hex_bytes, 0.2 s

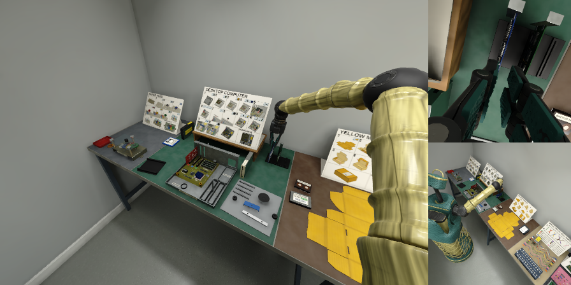R 376 574 816, 0 100 0, 87 0 -49, 15. Base. Head -10 35. Camera 728, 0 57 82, 100 0 0

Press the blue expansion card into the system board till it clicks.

8F17F28ED7DA7F2802DDB800800800800800
